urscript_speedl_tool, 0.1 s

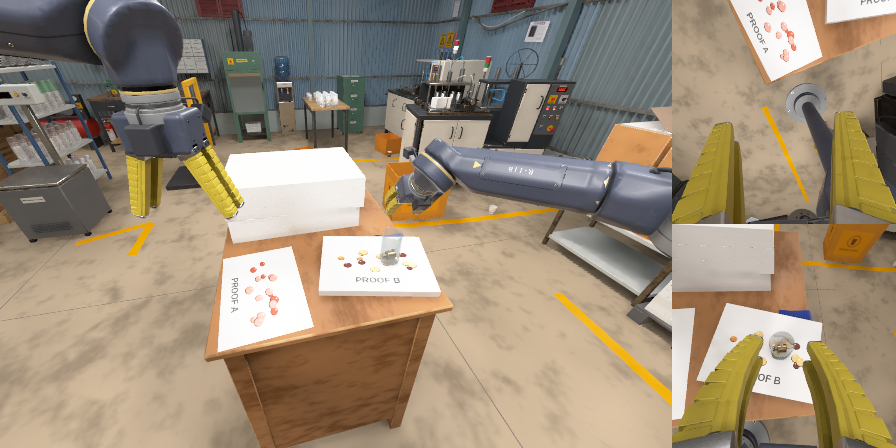R 183 368 644, -7 75 65, 99 0 10, 54. L -231 220 368, 0 100 0, 100 0 -3, 110. Camera 620, 0 55 83, 100 0 0

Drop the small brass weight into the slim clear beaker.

halt
